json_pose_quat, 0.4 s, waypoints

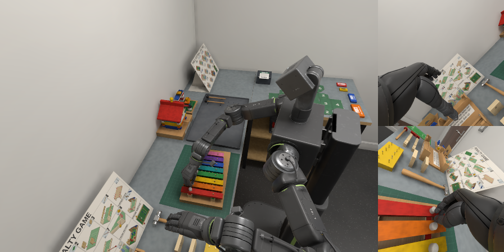R 442 230 883, 0 0 -100, 34 94 0, 3, tips 12 31 104, 20 47 106, 6 48 106, -8 34 55, -18 33 50. L 280 553 1179, 35 0 -94, -94 0 -35, 81, tips 13 10 103, 18 -89 104, 3 -90 105, -11 -90 102, -24 -88 86. Base. Camera 94 803 1845, 38 -65 -66, -89 -45 -7
{"right": {"position": [0.442, 0.230, 0.883], "rotation": [0.001, 0.175, 0.985, -0.002], "gripper": 0.003, "thumb": [0.012, 0.031, 0.104], "index": [0.020, 0.047, 0.106], "middle": [0.006, 0.048, 0.106], "ring": [-0.008, 0.034, 0.055], "little": [-0.018, 0.033, 0.050]}, "left": {"position": [0.280, 0.553, 1.179], "rotation": [0.124, -0.695, 0.697, -0.125], "gripper": 0.081, "thumb": [0.013, 0.010, 0.103], "index": [0.018, -0.089, 0.104], "middle": [0.003, -0.090, 0.105], "ring": [-0.011, -0.090, 0.102], "little": [-0.024, -0.088, 0.086]}, "base": [0.000, 0.000, 0.000]}

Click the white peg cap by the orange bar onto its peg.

{"right": {"position": [0.445, 0.210, 0.874], "rotation": [0.000, 0.175, 0.985, 0.001], "gripper": 0.004, "thumb": [0.013, 0.032, 0.104], "middle": [0.006, 0.048, 0.105], "little": [-0.018, 0.032, 0.050]}}
